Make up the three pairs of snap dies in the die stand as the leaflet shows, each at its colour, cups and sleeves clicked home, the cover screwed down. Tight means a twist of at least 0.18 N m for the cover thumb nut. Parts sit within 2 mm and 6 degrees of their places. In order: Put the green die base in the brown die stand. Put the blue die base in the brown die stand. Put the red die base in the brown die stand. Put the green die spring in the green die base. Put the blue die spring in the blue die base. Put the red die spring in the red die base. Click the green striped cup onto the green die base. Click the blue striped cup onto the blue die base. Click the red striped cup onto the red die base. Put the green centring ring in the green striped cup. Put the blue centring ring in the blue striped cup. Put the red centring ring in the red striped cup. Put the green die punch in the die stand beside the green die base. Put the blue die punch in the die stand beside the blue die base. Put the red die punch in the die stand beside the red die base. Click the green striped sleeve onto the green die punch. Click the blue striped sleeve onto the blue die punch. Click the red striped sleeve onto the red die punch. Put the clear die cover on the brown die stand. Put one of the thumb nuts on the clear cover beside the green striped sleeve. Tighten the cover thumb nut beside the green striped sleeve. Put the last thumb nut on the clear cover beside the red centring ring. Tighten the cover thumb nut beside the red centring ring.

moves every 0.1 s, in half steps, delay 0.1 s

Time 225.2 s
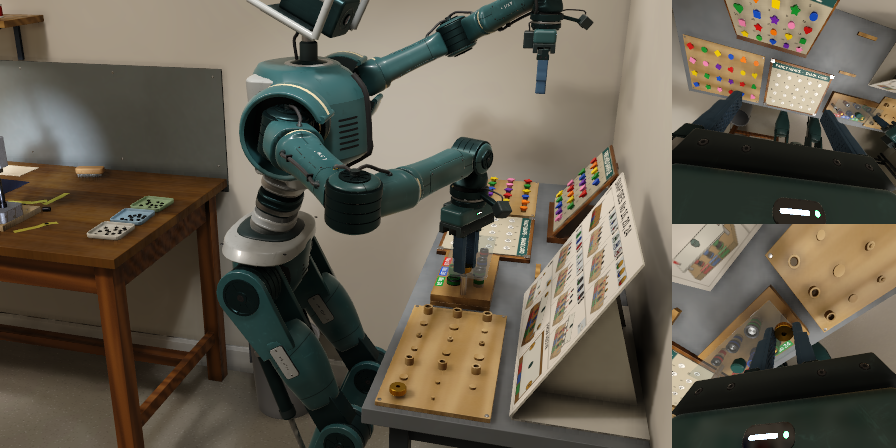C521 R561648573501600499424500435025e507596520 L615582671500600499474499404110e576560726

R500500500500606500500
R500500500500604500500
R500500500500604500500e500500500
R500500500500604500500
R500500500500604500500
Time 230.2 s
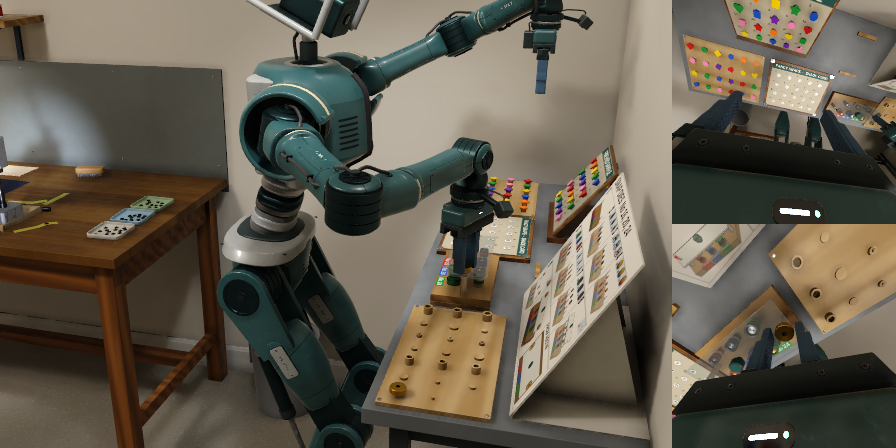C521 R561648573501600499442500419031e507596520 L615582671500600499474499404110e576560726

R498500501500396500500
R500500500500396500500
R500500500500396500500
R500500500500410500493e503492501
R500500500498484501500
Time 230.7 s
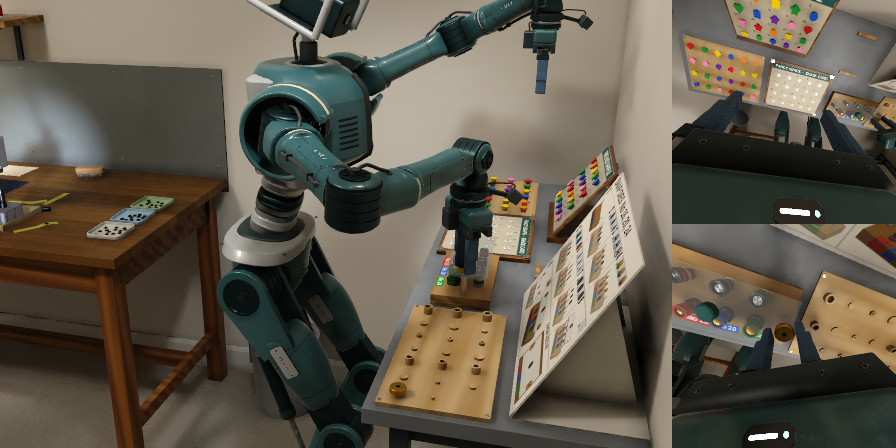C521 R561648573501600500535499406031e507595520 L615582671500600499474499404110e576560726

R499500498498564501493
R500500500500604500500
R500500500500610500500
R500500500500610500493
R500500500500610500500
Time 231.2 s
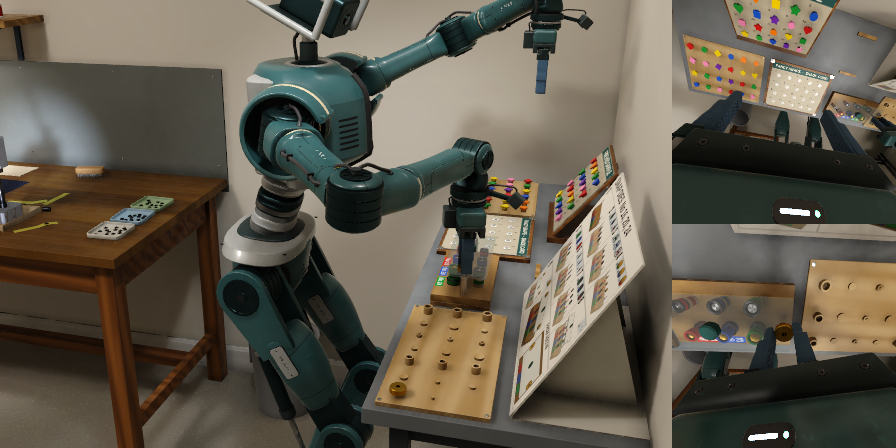C521 R561648573500600499489499401025e507596520 L615582671500600499474499404110e576560726

R500500500499610498500e497496497
R500500500499608498500
R500500500500610500500
R500500500500610500500
R500500500500608500500
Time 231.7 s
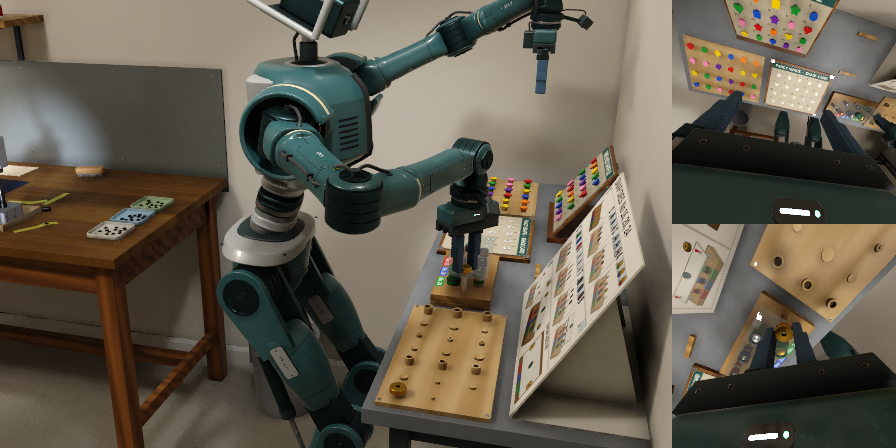C521 R561648573501600499409500459024e507596520 L615582671500600499474499404110e576560726

R501500502500608500500
R501500502500610500500
R501500502500610500500
R501500502500610500500
R500500500499612498500e500496500
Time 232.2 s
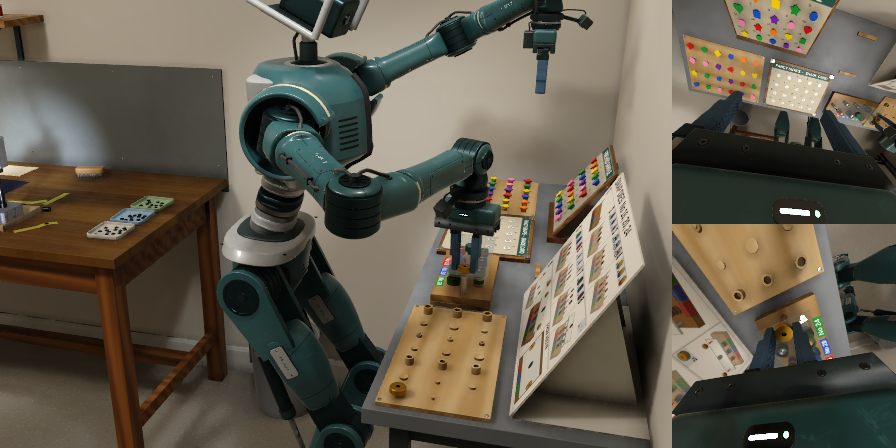C521 R561648573500600499412501547024e507598521 L615581671500600499474499404110e576560726

R500500500499612498500
R500500500500612500500
R500500500500612500500
R500500500500604500500
R500500500500566500500
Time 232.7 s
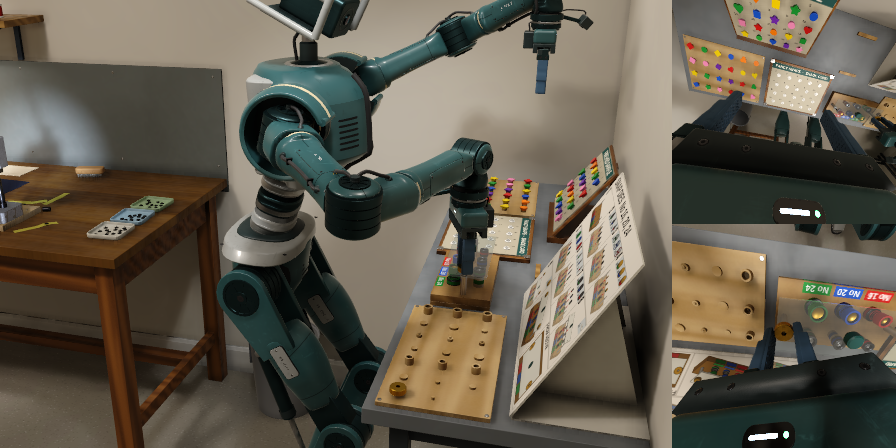C521 R561648573501600499504501600026e507598521 L615582671500600499474499404110e576560726

R498500501500524500500
hold
hold
R500500500500500500514
R500500500500500500508
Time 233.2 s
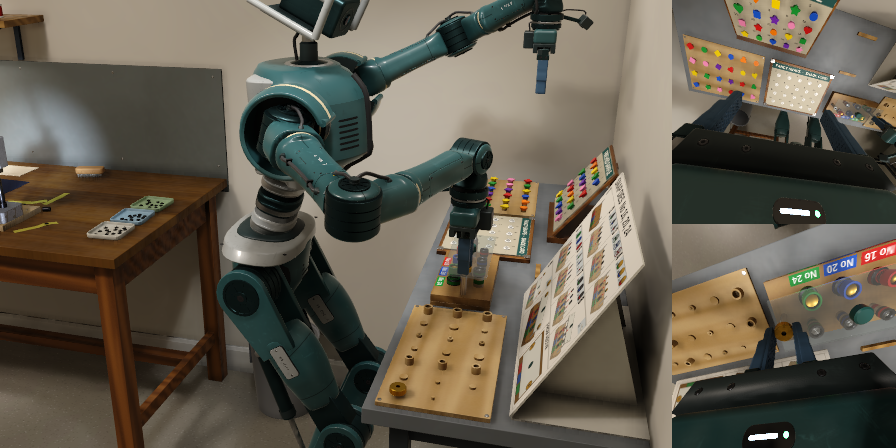C521 R561648573501600499533501594024e507599521 L615582671500600499474499404110e576560726

hold
hold
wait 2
R499484498500498500500
R497470493500492500500
R488472475500480500500
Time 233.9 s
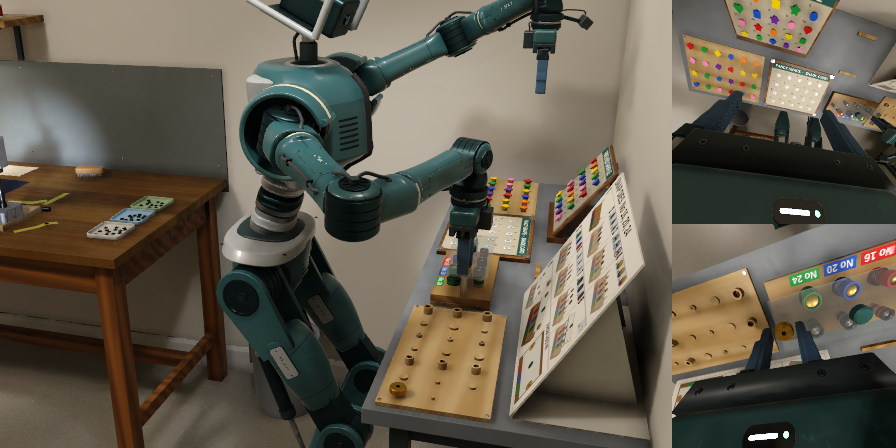C521 R561647573501600499532501595032e507598521 L615582671500600499474499404110e576560726

R481484458500470500500
R477494449500464500500
R475500445500462500500
R475502445501462502500
R475502445500462500503
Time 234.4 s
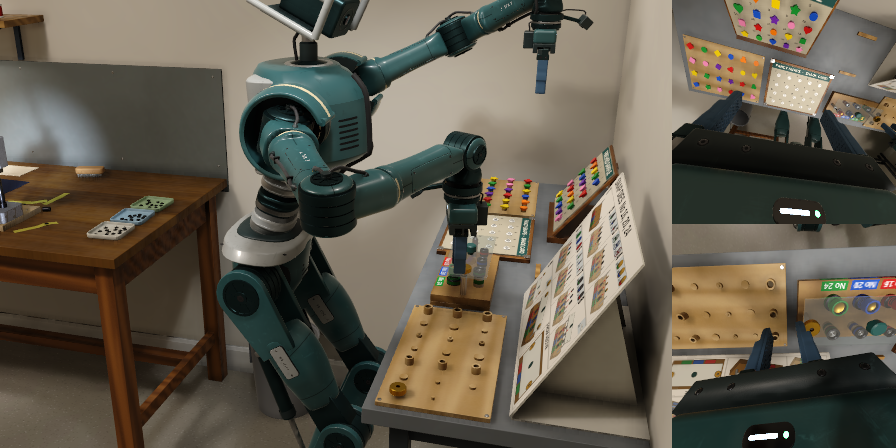C521 R556643562501600499505501600032e495595516 L615582671500600499474499404110e576560726

R475504445500460500500
R475506445500460500500
R475506445500462500500
R475508445500462500500
R475508445500462500500
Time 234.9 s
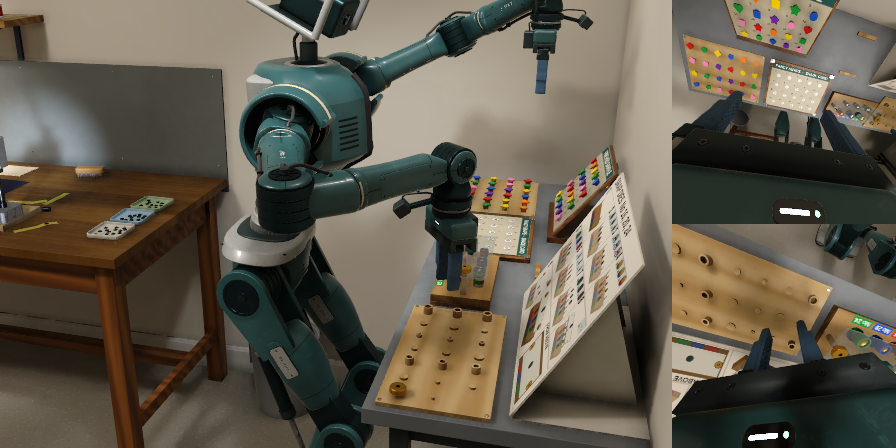C521 R548644547501600500469501595035e480593514 L615582671500600499474499404110e576560726

R475508445498462501500
R475508445498462501500
R475510445500460500500
R475510445500460500500
R475510445499462498500
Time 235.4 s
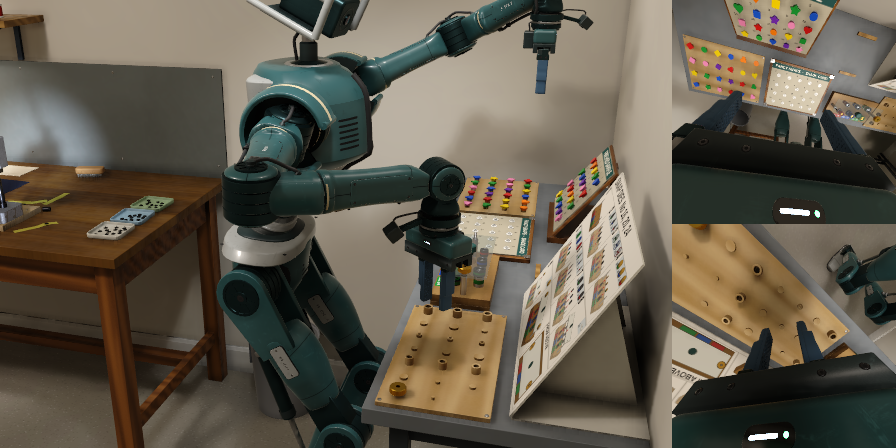C521 R541647532500600499437501578035e468590514 L615582671500600499474499404110e576560726

R474510446499462498500
R475510445500462500500
R475512445500460500500
R475514445498460501500
R475514445498462501500
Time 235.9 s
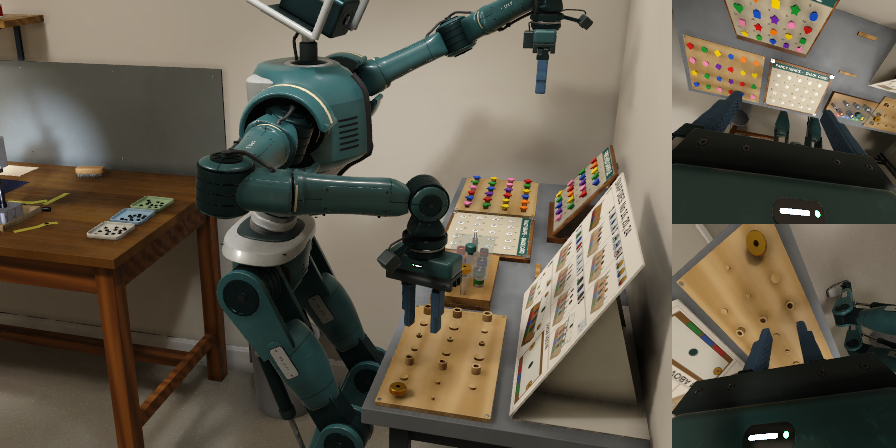C521 R534650517501600500413501550035e458587516 L615582671500600499474499404110e576560726

R476514447500462500500
R476514447500460500500
R476516447499460498500
R477520449499462498500
R478524453498464501500
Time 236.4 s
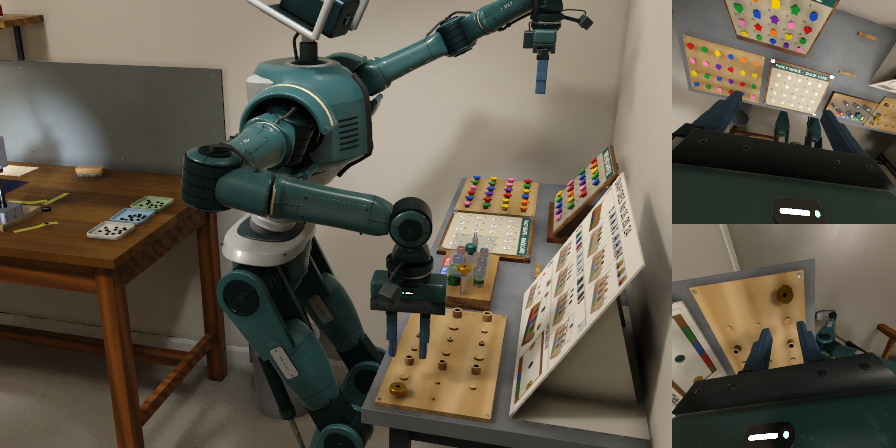C521 R528653504501600500402501519035e454585517 L615582671500600499474499404110e576560726

R484526466498472501500
R492524481498482501500
R497514493500492500500
hold
hold
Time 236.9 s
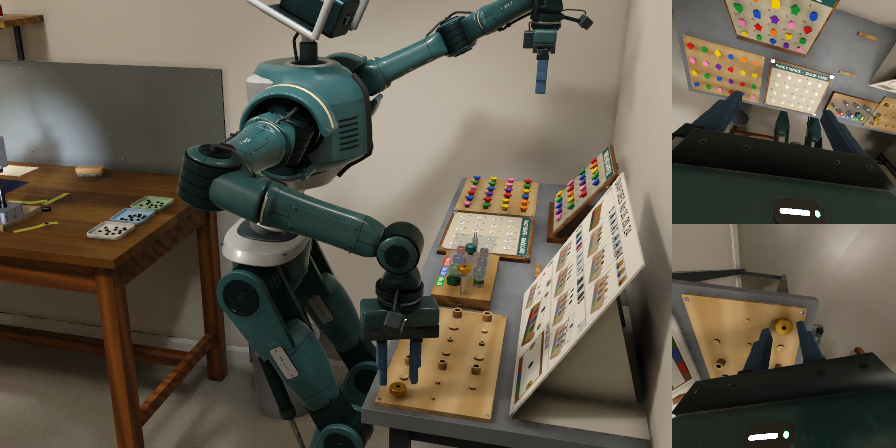C521 R523660495500600499400500493035e453585518 L615582671500600499474499404110e576560726

hold
R500506500
R500512500
R500516500
R500514500
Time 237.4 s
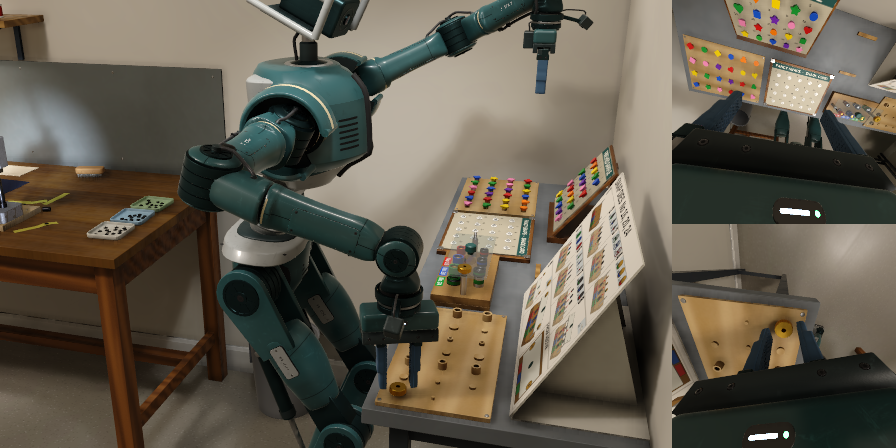C521 R523661495501600499400501493035e454585517 L615582671500600499474499404110e576560726

R500510500
R500506500
hold
hold
R500500500500498500493
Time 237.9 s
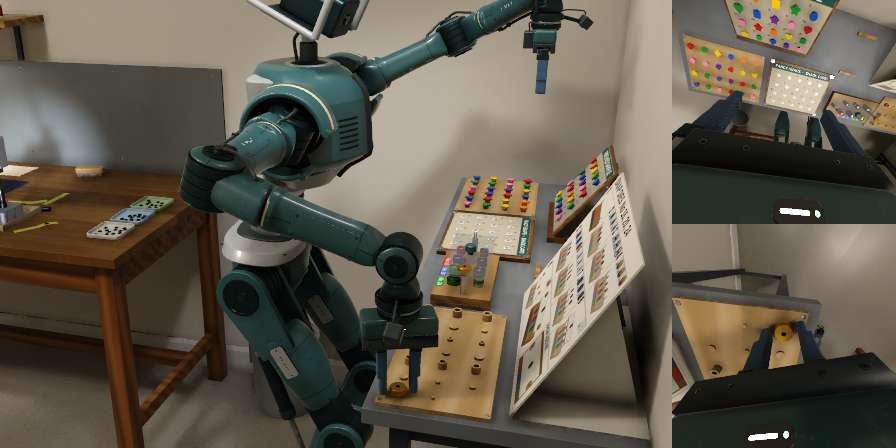C521 R523663495501600499400501493035e454585517 L615582671500600499474499404110e576560726

hold
R500500500500500500493
R501500502500500500493
R500500500500500500493
R500500500
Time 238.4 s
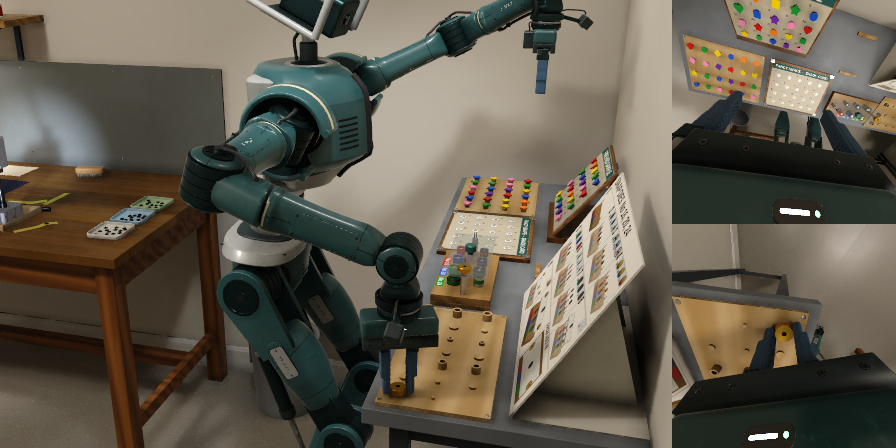C521 R523663495501600499400501493025e454585517 L615582671500600499474499404110e576560726

R500500500500500500493
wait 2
R502480504500496500500
R503458514500488500500
R513446538500476500500
R524446559500468500500
R530454574500462500500
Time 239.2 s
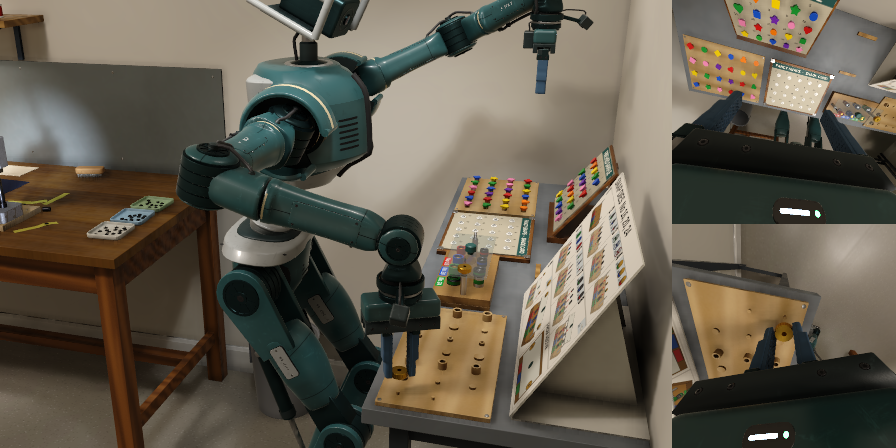C521 R524656499501600499401501483025e453584518 L615581671500600499474499404110e576560726

R532462582500462500500
R533470586501462502500
R534476588501462502500
R534480588500462500500
R534482588500462500500
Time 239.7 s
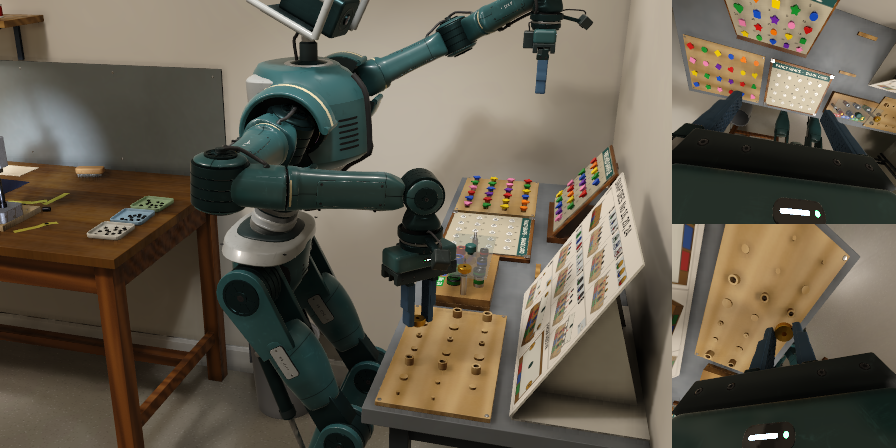C521 R534646521501600499413500450025e458587516 L615582671500600499474499404110e576560726

R534484588501462502500e560514493 Le500500500
R535486590501462502500
R535486590502462499500
R533488590502462499500
R535488590500462500500
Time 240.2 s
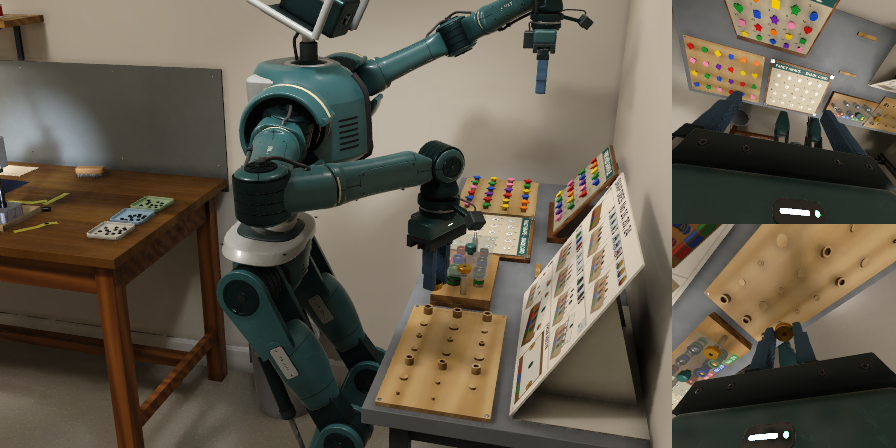C521 R544642545501600499437500422025e475591514 L615582671500600499474499404110e576560726

R535492590500462500500
R535492590500462500500
R535492590500464500500
R535494590500464500500e594504533
R535496590501462502500
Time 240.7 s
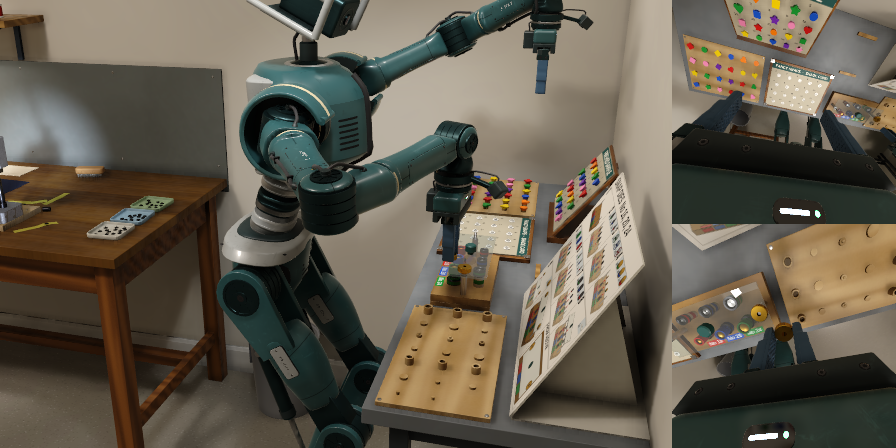C521 R553639567501600499465499406025e500595518 L615582671500600499474499404110e576560726

R535496590501462502500
R535498590502462499500
R535500590501462497500
R535500590500462500500
R535502590500462500500
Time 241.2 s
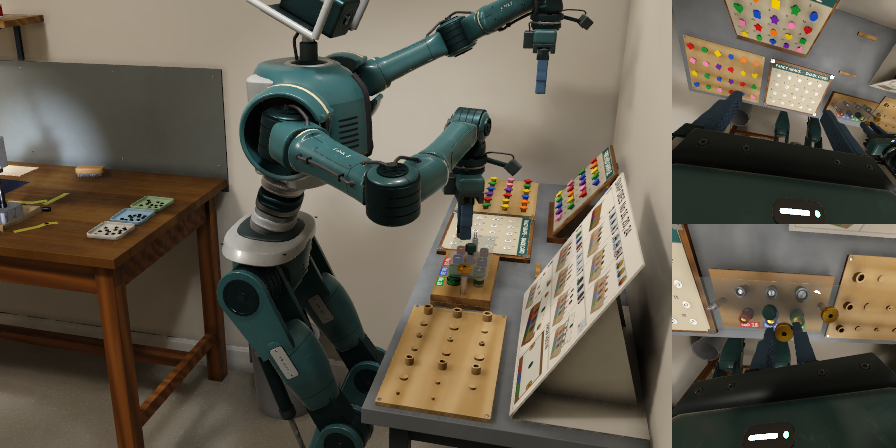C521 R564638594501600499503499400025e525596531 L615582671500600499474499404110e576560726

R535504590502462499500
R531508580502466499500
R525512567500472500500
R517516543499482498500
R508518520501490497500
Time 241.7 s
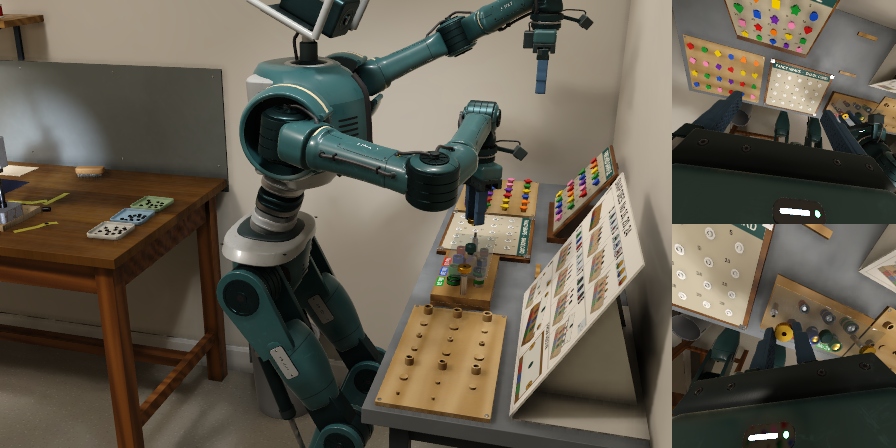C521 R572640614500600499533499406025e541597549 L615582671500600499474499404110e576560726

R503512507
hold
hold
hold
R500506500500484500500
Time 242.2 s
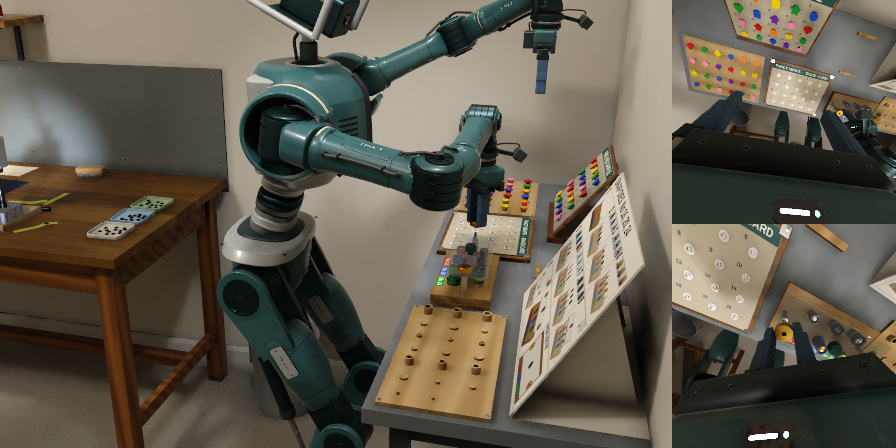C521 R574643619501600499540499408025e543598551 L615582671500600499474499404110e576560726

R500512500500468500500
R500514500500464500500
R500510500500464500500
R500508500500464500500
R500508500500464500500
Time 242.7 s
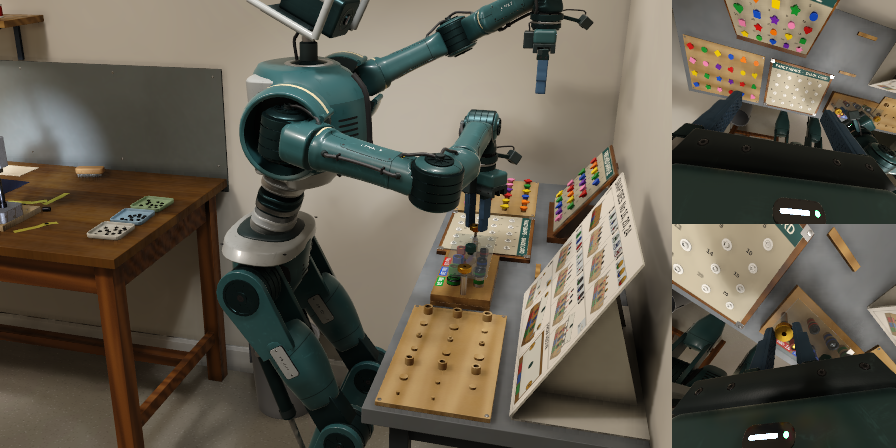C521 R574645619501600499562499421025e542599551 L615582671500600499474499404110e576560726

R500510500500464500500
R500510500500466500500
R500506500500480500500
R500502500500494500500
hold
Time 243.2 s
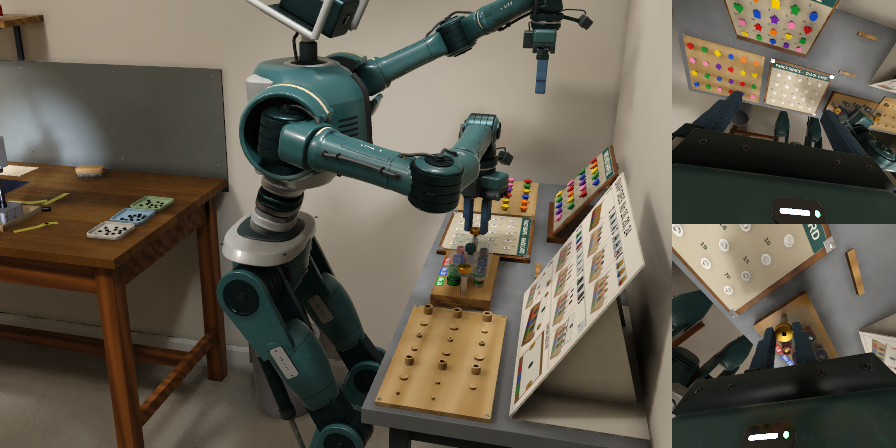C521 R574647619501600499581499442025e542599551 L615581671500600499474499404110e576560726

hold
R500502500500544500500
R500502500500590500500
R500500500500610500500
R500500500500614500500
R500502500500612500500
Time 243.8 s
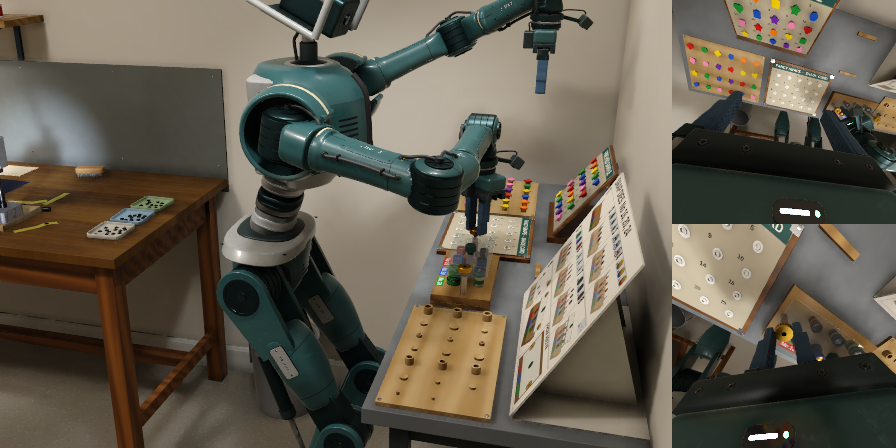C521 R574647619501600499541499409024e542600551 L615582671500600499474499404110e576560726

R500502500500610500500
R500502500500610500500
R500500500500612500500
R500502500500612500500
R500502500500610500500
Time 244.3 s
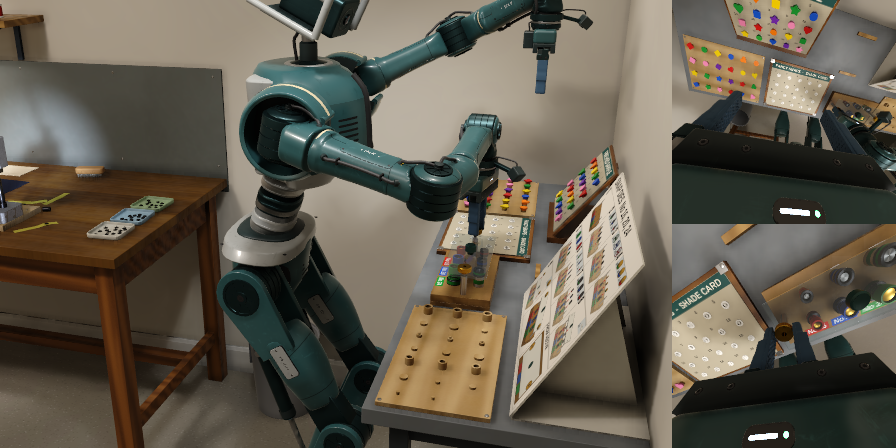C521 R574647618501600500441500419024e542603551 L615582671500600499474499404110e576560726

R500502500500610500500e500498500
R500502500500610500500
R500502500500610500500
R500502500500612500500
R500502500500612500500
